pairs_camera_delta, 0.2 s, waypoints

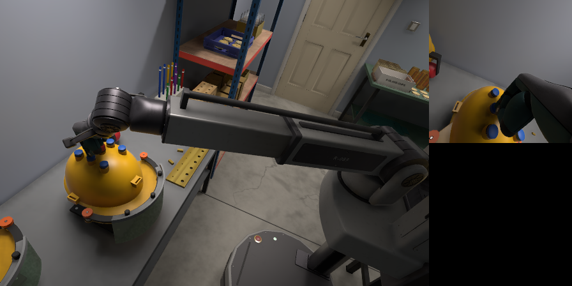R -330 28 631, -20 74 65, -73 -55 40, 0, tips 21 45 80, 18 47 118, 6 36 87, -9 32 78, -20 32 71. Base. Camera 782, 18 -74 -65

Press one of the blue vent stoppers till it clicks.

position x=+0 y=+15 z=+12 rotation rx=+0.0 ry=+0.6 rz=-0.7 thumb thumb_x=+0 thumb_y=+0 thumb_z=+0 index index_x=-1 index_y=+4 index_z=+2 middle middle_x=+0 middle_y=+0 middle_z=+0 ring ring_x=+0 ring_y=+0 ring_z=+0 little little_x=+1 little_y=+0 little_z=+1 | base forward=+0 left=+0 turn_left=+0.0
